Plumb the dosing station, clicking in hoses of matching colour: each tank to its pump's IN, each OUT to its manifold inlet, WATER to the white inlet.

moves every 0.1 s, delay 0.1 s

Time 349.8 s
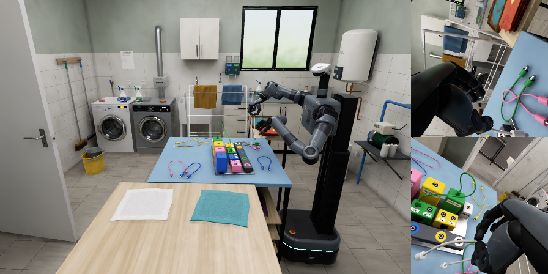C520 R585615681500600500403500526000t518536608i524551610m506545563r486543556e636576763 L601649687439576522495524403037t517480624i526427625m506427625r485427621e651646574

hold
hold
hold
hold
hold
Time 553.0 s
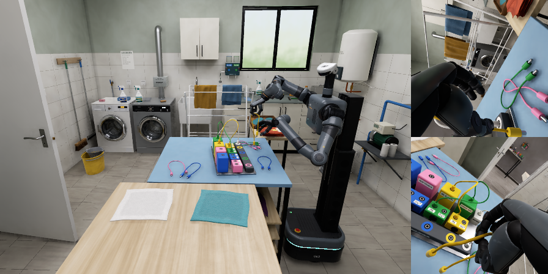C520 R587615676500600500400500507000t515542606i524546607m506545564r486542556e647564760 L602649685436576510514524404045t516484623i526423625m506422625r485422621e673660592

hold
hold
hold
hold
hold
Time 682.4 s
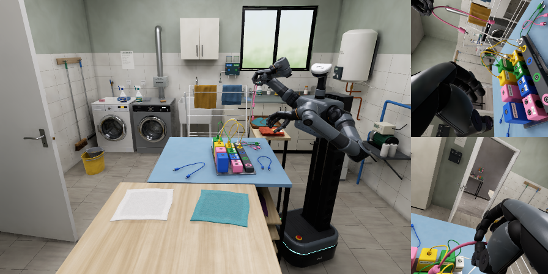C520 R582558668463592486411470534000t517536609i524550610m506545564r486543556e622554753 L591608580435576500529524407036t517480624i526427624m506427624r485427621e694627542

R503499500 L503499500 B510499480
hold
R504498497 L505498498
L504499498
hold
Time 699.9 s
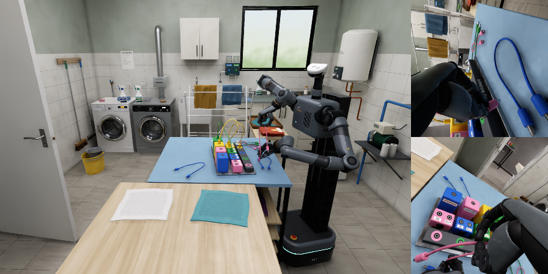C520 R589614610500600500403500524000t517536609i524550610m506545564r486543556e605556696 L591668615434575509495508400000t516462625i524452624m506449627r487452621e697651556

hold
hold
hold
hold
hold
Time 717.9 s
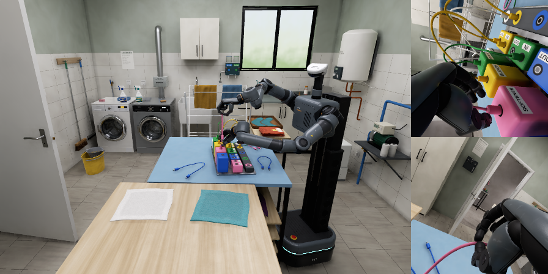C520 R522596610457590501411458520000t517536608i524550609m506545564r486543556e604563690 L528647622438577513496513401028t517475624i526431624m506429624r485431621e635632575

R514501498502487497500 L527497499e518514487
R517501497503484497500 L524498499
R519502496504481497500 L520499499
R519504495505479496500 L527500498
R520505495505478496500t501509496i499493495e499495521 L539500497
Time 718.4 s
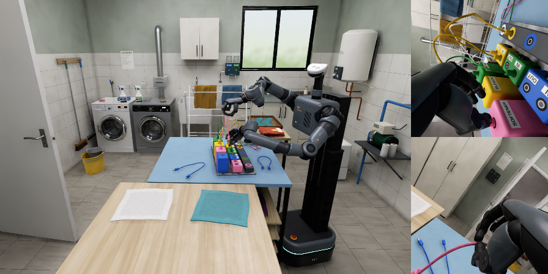C520 R530597608462592495408462492000t517536608i524550609m506545564r486543556e602560700 L540646622438577512496513401026t517475624i525432624m506432624r486432621e644638569

R521506494505478496500t501507497i500494496e500496520 L547499496
R522506494505477495500t501509496i499493495e499499518 L551499496500501500500
R521507494505477495500t501507497i500494496e498501516 L552499496
R519509495504477495500t501509496i499493495e498503514 L551500496
R518511495504477495500t501507497i500494496e498504511 L551500495
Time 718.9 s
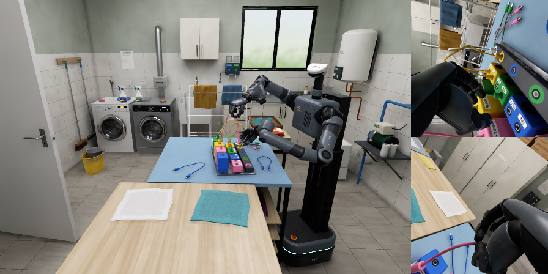C520 R541600605472596491416471455000t517536608i524550609m506545564r486543556e601559710 L562646620437577513496513401026t517475624i525432624m506432624r486432621e663644558

R517511495505477496500t501508496i499493495 L551499493501499499500t500504500i500497500m500496500r500496500
R518511494505477496500 L547497488502497499500t500505500i500495500m500495500r500495500
R518512494505477496500t501507497 L542497482503495500500t500503500i500497500m500497500r500497500e549504495
R516513495505478496500t501508496 L532495476505492500500t500506500i501494500m500494500r499494500
R515516496505479496500t501507497 L523494472506491499500t500505500
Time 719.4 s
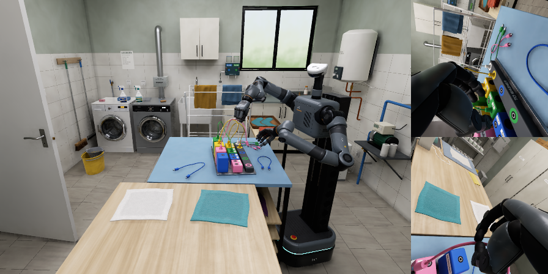C520 R552606602485598490445484418000t517536608i524550609m506545564r486543556e600562714 L591644615437577512500515401034t517479624i526428624m506428624r485428621e689647552

R513518496504480496500 L514495474506491499500
R513520495504482496500 L508497480504493499500i500498500r500498500
R512521496504484497500 L503498489502496500500t500501500
R511523497504485498500 L501499496
R510525497503487498500e496513492
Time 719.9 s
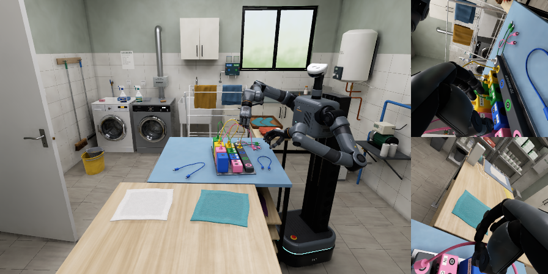C520 R560615600495600494474493404000t517536609i524550609m506545564r486543556e597570711 L599642604436576510513524404044t517483624i526423624m506423624r485423621e704647553

R509526497502489498500
R508524497502491498500
R507522498502493498500
R505519499501495499500i500494496
R503516500501497500500
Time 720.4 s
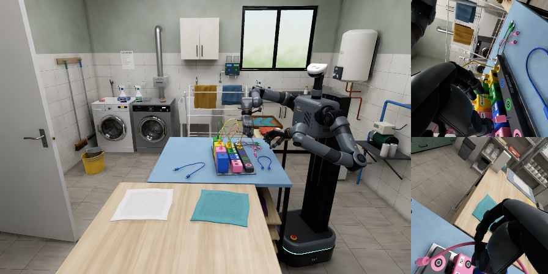C520 R565630598500600499496499400000t517536609i524550609m506545564r486543556e595578708 L599642603436576510514524404044t517484624i526423624m506423624r485422621e705647553

R503511499501498500500
R502507499500498499500
R501504500 L500500500
R500502500500500500500
R500500501
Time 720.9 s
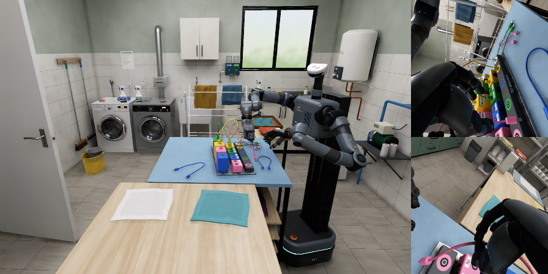C520 R566636598501600500500500400000t517536609i524550609m506545564r486543556e594581707 L599642603436576510514524404044t517484624i526423624m506423624r485422621e704647553

hold
hold
hold
hold
hold
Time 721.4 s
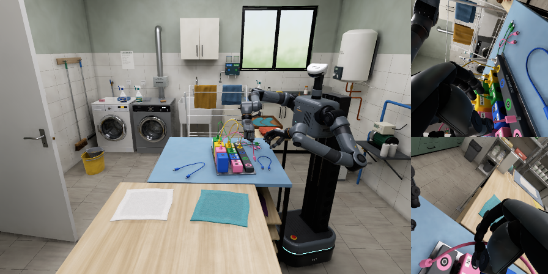C520 R566636598500600500500500400000t517536609i524550609m506545564r486543556e594581707 L599642603436576510514524404044t517484624i526423624m506423624r485422621e704647553

hold
hold
hold
hold
hold
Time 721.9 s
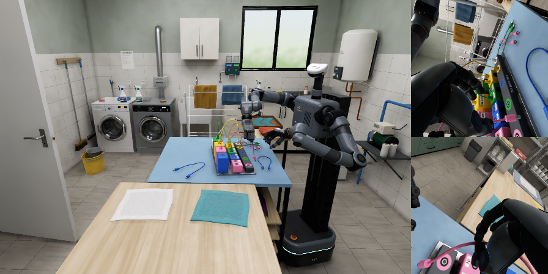C520 R566636598500600500500500400000t517536609i524550609m506545564r486543556e594581707 L599642603436576510514524404044t517484624i526423624m506423624r485422621e704647553

hold
hold
hold
hold
hold
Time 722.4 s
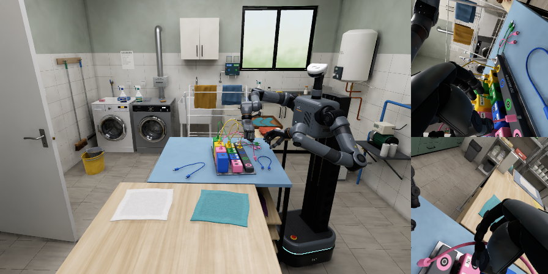C520 R566636598500600500500500400000t517536609i524550609m506545564r486543556e594581707 L599642603436576510514524404044t517484624i526423624m506423624r485422621e704647553

hold
hold
hold
hold
hold
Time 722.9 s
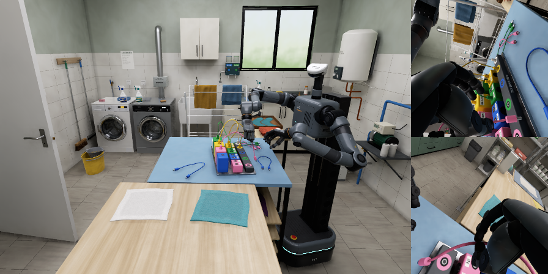C520 R566636598500600500500500400000t517536609i524550609m506545564r486543556e594581707 L599642603436576510514524404044t517484624i526423624m506423624r485422621e704647553

hold
hold
hold
hold
hold
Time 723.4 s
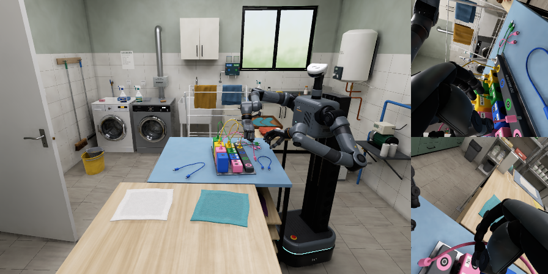C520 R566636598500600500500500400000t517536609i524550609m506545564r486543556e594581707 L599642603436576510514524404044t517484624i526423624m506423624r485422621e704647553

L491511500497511499500
L481523500494521498500
L476528499492524497500
L476528499492524497500
L477525501493522498500
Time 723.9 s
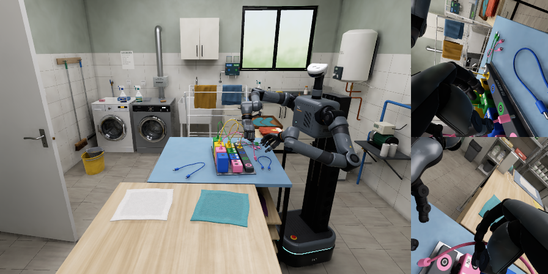C520 R567636598500600500500500400000t517536609i524550609m506545564r486543556e594581707 L593650604442579519490517402044t517484624i526423624m506423624r485422621e692646552

R501499500 L478522503494518499500t500498500i500502500m500502500r500502500
L479517504496510499500t500496499m500501500
L479512504t501489499i500505500m500502500r500505500
L482507504500500500500t500496500m500504500e484503509
L487503503t500497500i500504500r500505500
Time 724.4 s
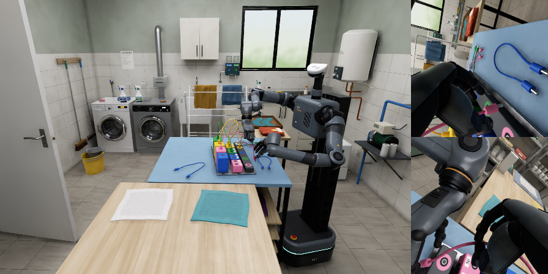C520 R566636598500600500500500400000t517536609i524550609m506545564r486543556e594581707 L581661605451582528464510407038t517479623i526425624m506424624r485425621e673644554

L494500502t500499500i500504500m500504500r500504500
L499500501t500500501i500500501m500499500
Lt501491498i500504499m500502499
Lt500500501i500501500m500502500
Lt500495499i500504499m500502500
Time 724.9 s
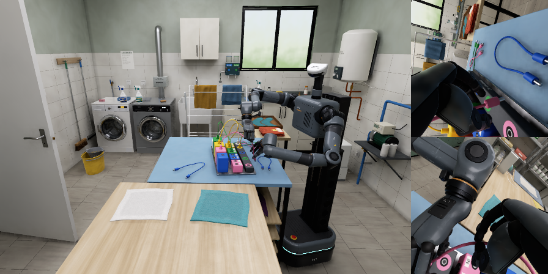C520 R566636598500600500500500400000t517536609i524550609m506545564r486543556e594581707 L578662606450582528464510407030t517475623i526429625m506428624r485430621e670645555

Lt501488497i499508499m500503500
Lt499500500i500499500m500499500
Lt499506501i500497501m500501501
hold
Lt500505501
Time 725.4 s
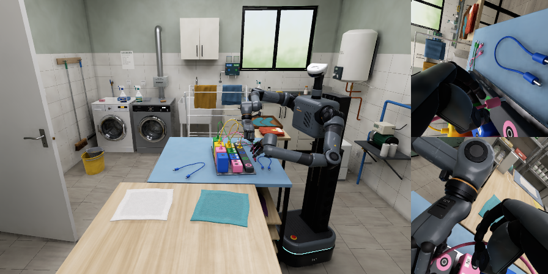C520 R566636598500600500500500400000t517536609i524550609m506545564r486543556e594581707 L578662606450582528464510407023t517470623i525432624m506430624r485430621e670645555

hold
hold
hold
hold
hold
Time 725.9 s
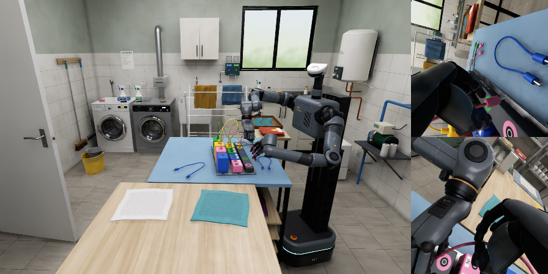C520 R566636598500600500500500400000t517536609i524550609m506545564r486543556e594581707 L578662606450582528464510407028t517475624i526431625m506431625r485430621e670645555

hold
hold
hold
hold
hold
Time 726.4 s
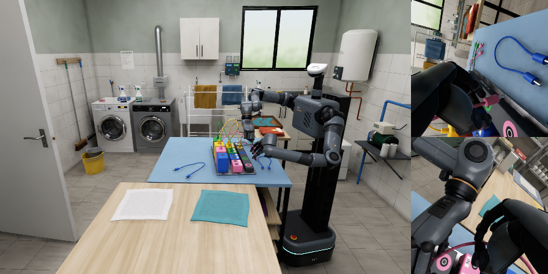C520 R566636598500600500500500400000t517536609i524550609m506545564r486543556e594581707 L578662606450582528464510407028t517475624i526431625m506431625r485430621e670645555

hold
hold
hold
hold
hold
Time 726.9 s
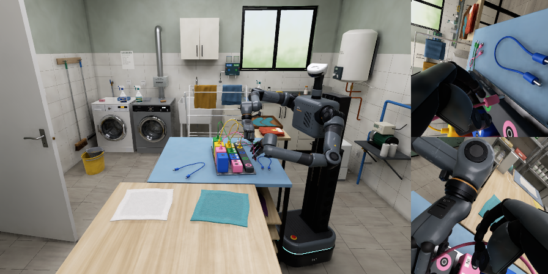C520 R566636598500600500500500400000t517536609i524550609m506545564r486543556e594581707 L578662606450582528464510407028t517475624i526431625m506431625r485430621e670645555

hold
hold
hold
L498500501t500499500i500501500m500501500r500501500
L496500502t500497500i500503500m500503500r500503500
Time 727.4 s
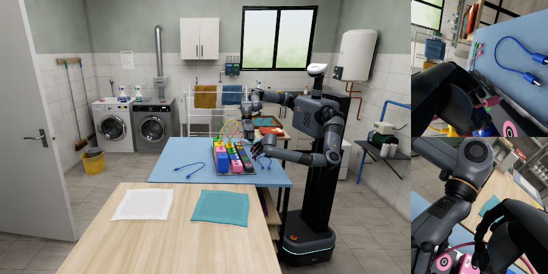C520 R566636598500600500500500400000t517536609i524550609m506545564r486543556e594581707 L578662606450582528464510407028t517475624i526431625m506431625r485430621e670645555

Lt500494500i499505500m500506500r500505500
Li499505500m500506500r500505500
L500500500t500495500i499506500m500506500r500505500
Lt500495500i499506500m500506500r500505500
Lt500496500i499506500m500506500r500505500
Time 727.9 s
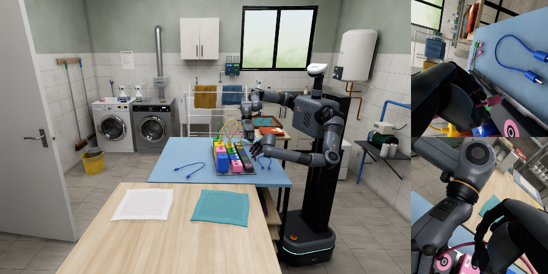C520 R566636598500600500500500400000t517536609i524550609m506545564r486543556e594581707 L576662606450582528464510407016t517469624i525437625m506438625r486436621e669645556

Lt500495500i499506500m500506500r500505500
Lt500495500i499506500m500506500r500505500
Lt500495500i499506500m500506500r500505500
Lt500495500m500506500r500505500
Lt500494499i500501499m500506499r500505500
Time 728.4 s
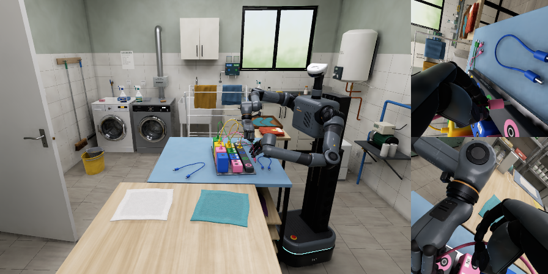C520 R566636598500600500500500400000t517536609i524550610m506545564r486543556e594581707 L576662606450582528464510407001t517463624i524445626m506447625r487444621e669645556

Lt500492499r500505500
Lt500492499r500505500
Lr500504500
Lt501494498i500506499
Lt501491497i499508498m500504499
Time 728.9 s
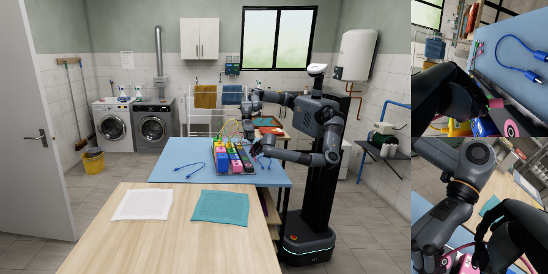C520 R566636598500600500500500400000t517536609i524550610m506545564r486543556e594581707 L576662606450582528464510407000t516460625i524443625m506451625r487451621e669645556

hold
Lt501490497m500503498
Lt501489497i499507498m500503498
Rt501504497i500498497m500499502r500499502 Lt501488496i499507497
Rt500496499i501508499m500499507r500498506 Lt501487496
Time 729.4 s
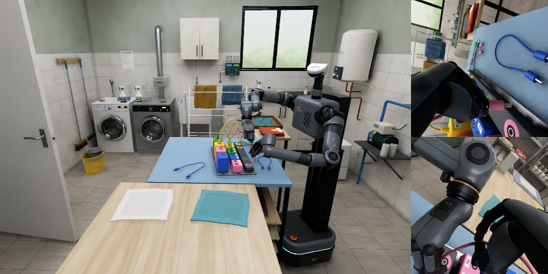C520 R566636598500600500500500400000t517536609i524550610m506545564r486543556e594581707 L576662606450582528464510407000t517460625i524446625m506452625r487452621e669645556

Rt500490500i501516500 Li499507497
Rt500489502i502516501m500500506r500499506
Rt500492500m500500506r500500506
Rt500497499
hold
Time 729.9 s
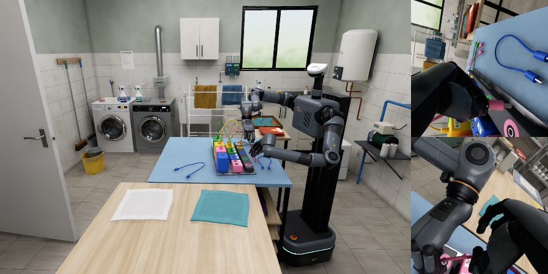C520 R566636598500600500500500400013t517526609i526566609m506544572r487540564e594581707 L576662606450582528464510407000t517459624i524445625m506453625r487452621e669645556

Rt500498500i500502500r500500501
R501500497498500500500t500492501i501507500
R502500493497500499500t500488502i501511501
R503499491496500499500 L501497499501498501500
R503497491496500499500 L502493497502496501500
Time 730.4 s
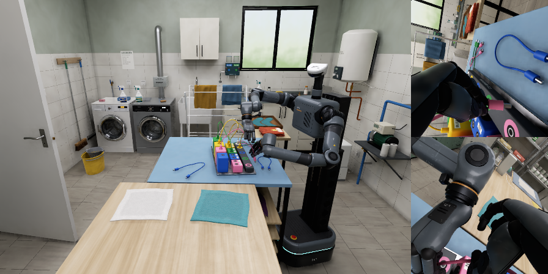C520 R567636596501600498500498400024t517519609i526574610m506544575r487541567e594582707 L576662606450582528464510407000t517459624i524445625m506453625r487452621e669645556

R503492491496500499500 L504489494503491503500
R503488492496500499500i500501500e501496498 L505487491506485504500
R502486498497500499500 L506487487508480506500
R501484504 L505488485509478507500
R500476511 L499491486509480506500t501487495i499509497m500503498
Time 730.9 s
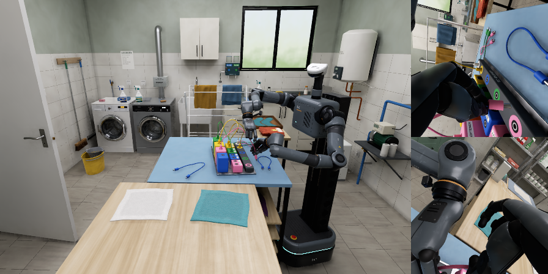C520 R568631592503600491500491400032t517513609i527579610m506544575r487541567e594581706 L578657602440577522485516402000t517459624i524445625m506453625r487452621e680648555

R499468518500501500500 L490494488507483505500t501488496i499508497
R498467524500504500500 L479496490505488503500
R498471529500507499500e505481528 L470498492503493502500m500503499e481504507
R497477536500511498500e508480535 L462499493e469501507
R497482543501515497500e512481542 L457499493500499501500
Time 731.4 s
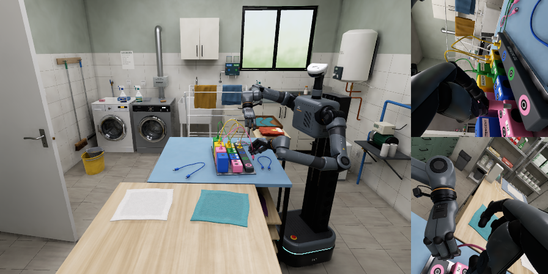C520 R568617601502599490496490401032t517513609i527579610m506544575r487541567e595574717 L572653596429570513509527404000t517459624i524446625m506453624r487452621e684652558

R497487549501519496500e516483546 L458500493500499500500t502485495i499510497m500503498
R498491553501522496500e520485548 L462502495t502483494i499511496
R498494554501523496500e523488546 L473503497t502481493i499512496m500504498
R498495552501523496500e525491543 L484503498t502479492i499512495
R498496551501523496500e526494539 L494502498t502481493m500504498
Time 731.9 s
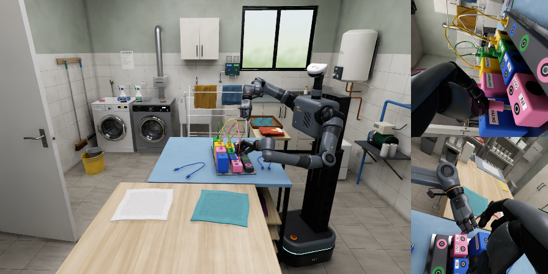C520 R565609629505599490458492410032t517513609i527579610m506544575r487541567e605565742 L549654592429569512511528405000t517459624i524446625m506454624r487452621e665648561

R497496550501523496500e527496535 Lt501487495i499509497m500502499
R497496550502523496500e527498532 Lt501489496i499508497m500501499
R497496551502522497500e527500529 L500500500
R497496551501522497500e528502527
R497496551501523496500e528503524 L500500501
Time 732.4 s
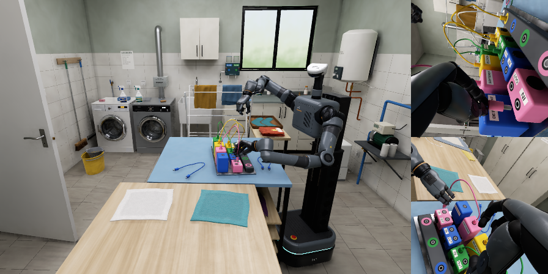C520 R563607657506599489423497436032t517513609i527579610m506544575r487541567e619564761 L547655591429569512511527404000t517459624i524446625m506454624r487452621e664648562

R497496550501522496500
R497496547501521496500
R497497537502517497500
R498498525502511498500
R499499513501505499500
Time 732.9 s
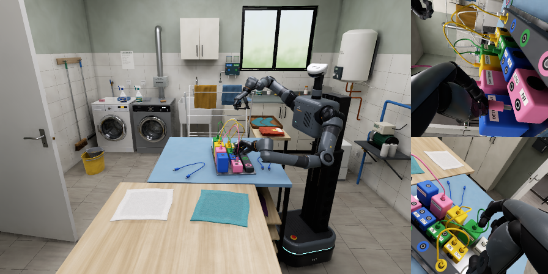C520 R561605683507599486404503471032t517513609i527579610m506544575r487541567e633566773 L547654592429569512511527404000t517459624i524446625m506454624r487452621e664648562

hold
hold
hold
L499503503
L497507505
